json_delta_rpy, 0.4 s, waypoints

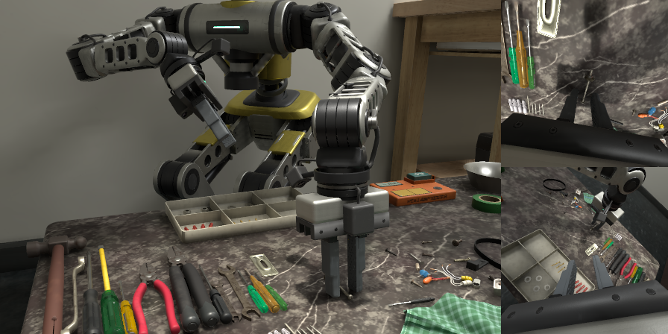R 474 194 586, 24 71 -66, 86 15 48, 30. L 591 436 436, 9 10 -99, -75 66 0, 24. Camera 1112 553 739, -87 -42 -27, -44 90 0

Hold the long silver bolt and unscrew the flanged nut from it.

{"right": {"position": {"x": -0.3, "y": 0.1, "z": -0.2}}, "left": {"position": {"x": 0.4, "y": 0.8, "z": -1.2}, "rotation": {"roll": 0.1, "pitch": -0.1, "yaw": -0.1}}}
